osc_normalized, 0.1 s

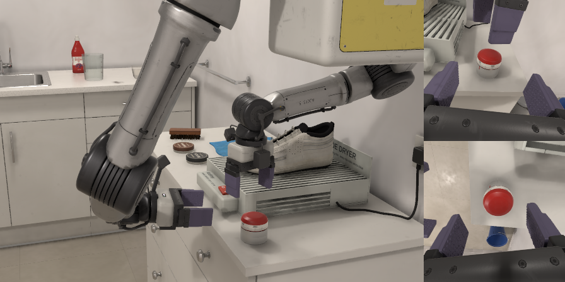R 354 54 130, 3 0 -100, 29 -96 1, 85. L 352 167 93, -13 -99 -9, -99 13 0, 94. Camera -674 507 562, 91 -32 -28, -33 -94 1

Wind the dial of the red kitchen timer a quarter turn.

[0.002, -0.004, -0.008, -0.008, 0.010, -0.004, -0.80, 0.000, 0.000, 0.000, 0.000, 0.000, 0.000, -1.00]
